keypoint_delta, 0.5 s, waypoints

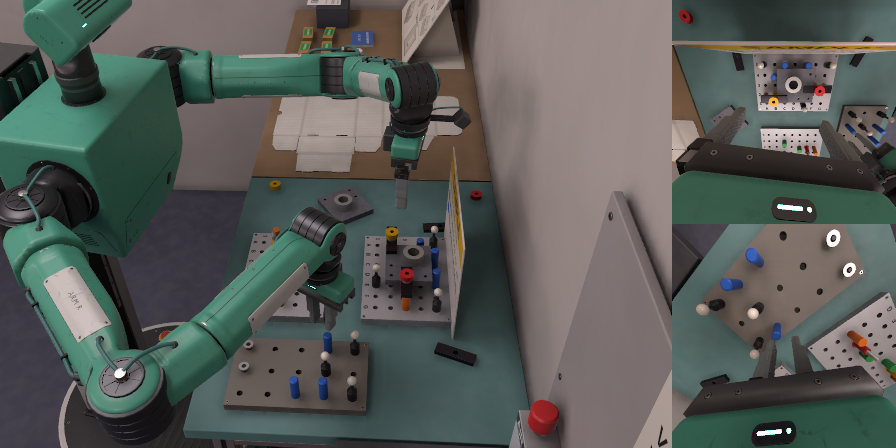R -52 930 799, -1 100 1, -83 -1 56, 23. L 111 788 1010, 0 100 0, -24 0 -97, 110. Camera 1886, -2 66 75, 100 3 0

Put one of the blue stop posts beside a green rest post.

R506512490507499497499501502 L499500500500500501502499500
